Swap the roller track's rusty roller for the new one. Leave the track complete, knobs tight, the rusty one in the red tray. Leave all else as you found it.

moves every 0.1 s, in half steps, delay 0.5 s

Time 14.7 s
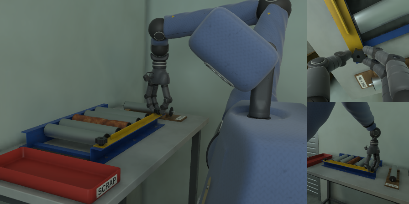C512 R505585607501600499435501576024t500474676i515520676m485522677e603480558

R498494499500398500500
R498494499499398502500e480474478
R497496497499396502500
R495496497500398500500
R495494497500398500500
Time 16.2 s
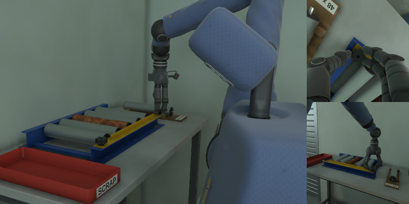C512 R506585607500600501518501402023t500474676i515519676m485520677e591461540

R500496492500402500500e500506508
R502496491498402500500e498506509
R502496491498400500500e498506509
R502496491500402500500e498504509
R502496493500402500500e498504507
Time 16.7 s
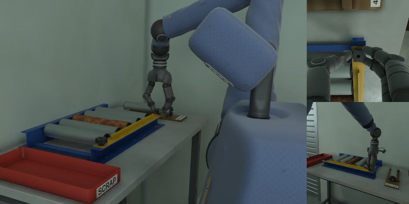C512 R505585608500600500592500461023t500475676i515519676m485521677e591460540

R503496495500402500500e498506509
R503496495498404500500e498506509
R503496497498404500500e498504509
R503496497500426500500e498504507
R503496497500466500500
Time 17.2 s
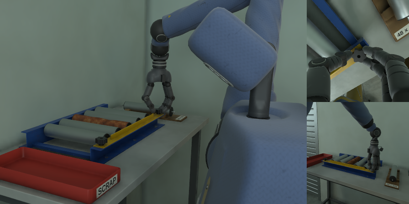C512 R505585607500600500588500548023t500476676i515520677m485522677e591461540

hold
hold
R504496499500502500500t500517494i500489496m500488496e504512516
Rt500505499i500497499m500496499e512520524
R502496500500504500500t500499500i500501500m500501500e513522526
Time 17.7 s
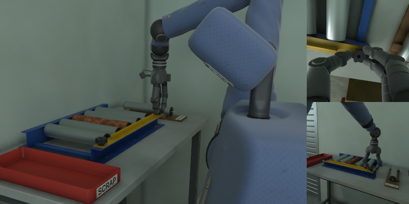C512 R505585607500600500527500596023t500476676i515520677m485522677e591460540

R501496498500506500500t500498500i500502500m500502500e511522526
R501496498500508500500t500498499i500504500m500504500e513522526
R501496498500516500500t500497499i500506500m500505500e519530532
R501498498500542500500t500493500i500509501m500508500e523540542
R501498498500570500500
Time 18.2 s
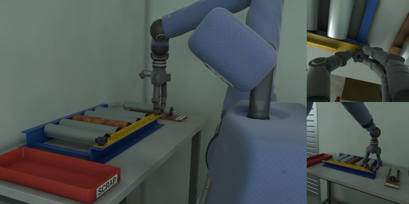C512 R505585607500600500520500598023t500475676i515520677m485522677e593462541

R502496500500586500500t500497501i500505501
R501496498502596500500
R499496496502598500500
R501498498500598500500
R501498498500598500500i500501500
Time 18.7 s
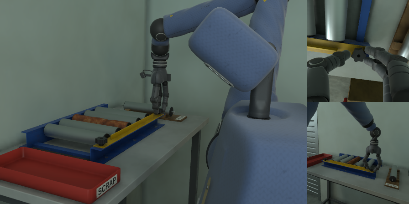C512 R505584607500600500531500595033t500471676i515526677m485527678e598469548

R501496498500592500500e502518518
R500496498500588500500
R501496498502590500500
R501498498502594500500
R501496498500580500500
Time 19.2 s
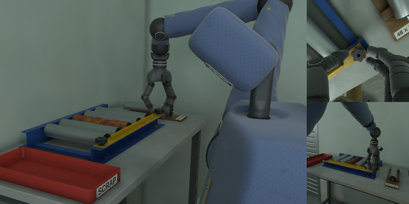C512 R505584607500600500595500532043t500466677i515532678m485532678e602476555

R501498498500544500500
R501498498
hold
hold
Rt500508500i500493500m500493500e496492493
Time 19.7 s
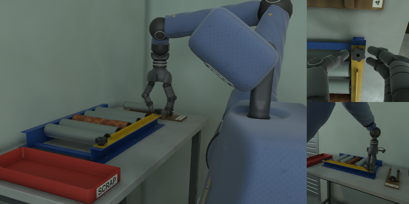C512 R505584607500600500590500457044t500466677i515533678m485532678e605482559

R504496499t500512500i500488500m500489500e493484487
R504496499500498500500t500512500i500488500m500489500e496490493
R501496498500496500500t500502499i500500499m500501500e498498500
R503498497500492500500t500509496i500498498m500499499e499502502
R503498497500484500500t500518492i500491496m500492496e498500500
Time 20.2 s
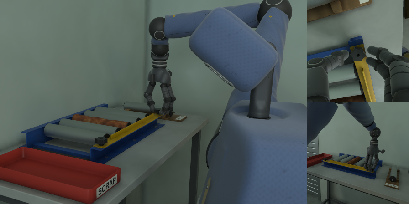C512 R505585607500600500575500434044t500466677i515533678m485532678e605483560

R501496498500452500500t500525489i500485494m500485494
R503494495500420500500i500487495
R503494495500404500500t500525490i500484495m500485496
R503494495500400500500
R505494497500400500500
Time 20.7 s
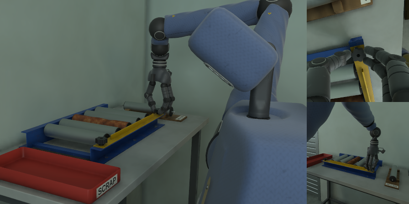C512 R505584607500600500576500435028t500473677i515524678m485524678e604480558

R505494497498398500500m500486495
R503494497498398500500
R504496499500398500500
R504494499500400502500
R504494499500400502500
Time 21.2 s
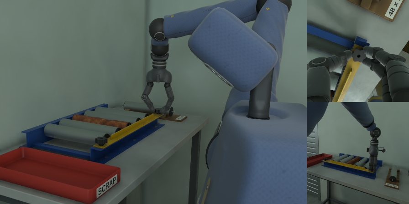C512 R505585607500600500600500499023t500476676i515521676m485521676e601475553

R502496500500406500500
R502496500500440500500
hold
hold
hold
